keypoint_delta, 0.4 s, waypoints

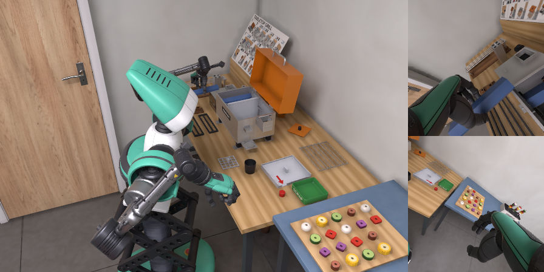R 21 867 863, 0 100 0, 97 0 23, 34, tips 15 22 125, 24 71 125, 7 71 125, -10 40 66, -21 39 59. L -50 1034 1895, -1 100 0, 32 0 -95, 30, tips 19 -11 125, 22 -58 124, 1 -54 121, -10 -40 66, -22 -39 60. Base. Camera 1265, -2 58 81, 100 4 0

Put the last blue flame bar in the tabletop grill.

R499499502499500500499500500t500500500m500501500r500500500l500500500 L499501502495499513504499486t500475496i499508497m503512493r500500500l500500500 B524452500
